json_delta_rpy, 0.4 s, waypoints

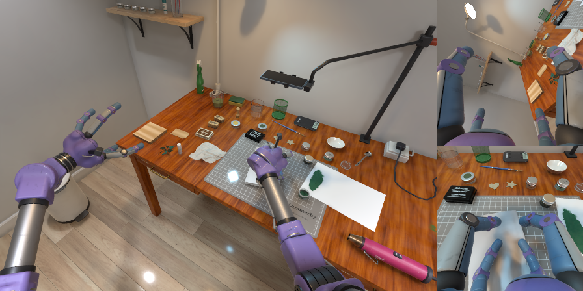R 730 -410 52, 55 -53 -65, -82 -19 -54, 60, tips 0 -40 179, 40 0 179, 0 40 179, -40 0 179. L 780 225 296, 80 -60 -7, -58 -73 -37, 195, tips 0 110 179, 110 0 179, 0 -110 179, -110 0 179. Camera 101 -16 785, 72 -15 -68, -20 -98 0

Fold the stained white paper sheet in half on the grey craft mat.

{"right": {"position": {"x": -0.5, "y": 0.5, "z": -9.9}, "rotation": {"roll": 0.0, "pitch": -0.3, "yaw": 0.2}, "thumb": {"thumb_x": 0.0, "thumb_y": 0.1, "thumb_z": 0.0}, "index": {"index_x": -0.3, "index_y": 0.0, "index_z": -0.1}, "middle": {"middle_x": -0.7, "middle_y": -0.1, "middle_z": -0.2}, "ring": {"ring_x": 0.1, "ring_y": 0.0, "ring_z": -0.2}}, "left": {"position": {"x": 0.1, "y": 0.1, "z": -0.2}}}
